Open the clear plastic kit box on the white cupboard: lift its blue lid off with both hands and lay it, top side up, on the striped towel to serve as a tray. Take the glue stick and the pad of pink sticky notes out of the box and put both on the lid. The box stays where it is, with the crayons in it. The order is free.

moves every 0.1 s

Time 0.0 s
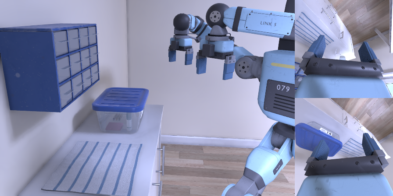C517 R537555553500600500562500422094e570515647 L552548456500600500562500422094e640516409

hold
hold
R498500501500501500500
R496500504
R494499506499502501500e503503505
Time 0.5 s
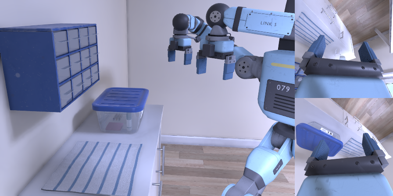C517 R536555554500600500561500421094e570516647 L552548455500600500562500422094e640516409

R491499509498504501500e505503506
R489499511498505501500e505505507
R487500513499505501500e505507508
R485500516499506501500e506508509
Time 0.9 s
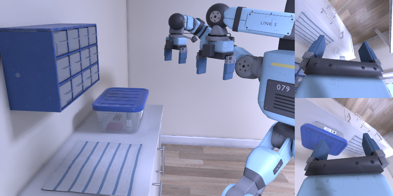C517 R530555559498600497555499417094e572518651 L552549456500600500562500422094e640516409

R483500519498507501500e507510510
R482501521498508501500e507511511
R481503522498509501500e506513511
R480505524497509501500e507515512
